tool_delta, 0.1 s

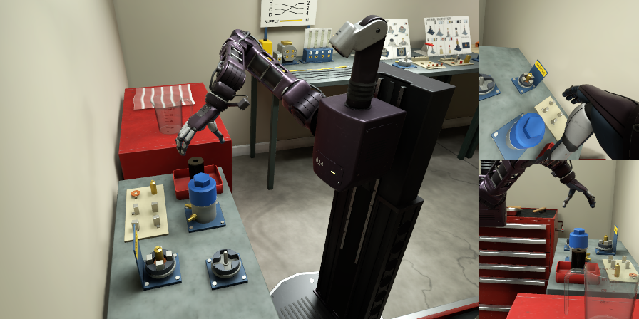R -99 454 793, 0 100 -1, -85 -1 -52, 81, tips 13 -20 97, 18 99 98, 4 100 99, -10 100 96, -24 97 79. Base. Camera 703, 0 53 85, 100 0 0

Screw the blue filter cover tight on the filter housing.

done
